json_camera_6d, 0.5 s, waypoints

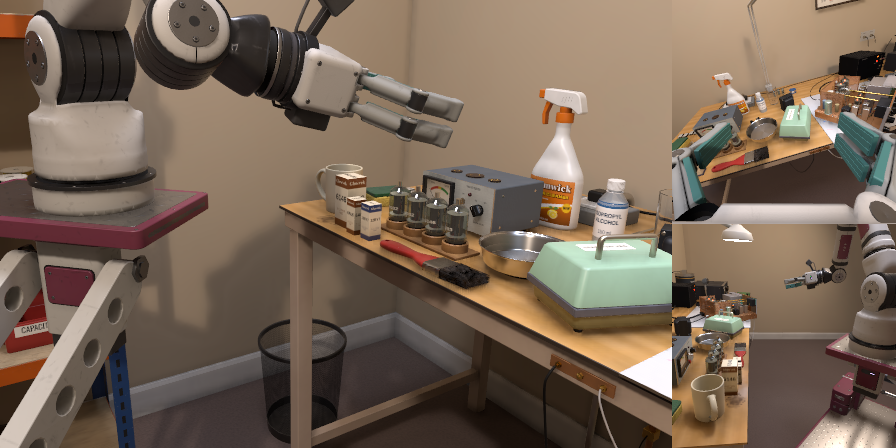R 87 -124 589, 88 13 46, 36 46 -81, 120. Camera 333, 2 -96 -29
{"arm": {"position": [0.087, -0.124, 0.589], "rotation": [0.315, -0.879, -0.359, 0.361, 0.460, -0.811], "gripper": 0.120}}

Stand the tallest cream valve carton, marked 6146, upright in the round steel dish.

{"arm": {"position": [0.128, -0.135, 0.703], "rotation": [0.472, -0.860, -0.192, 0.389, 0.399, -0.831], "gripper": 0.112}}
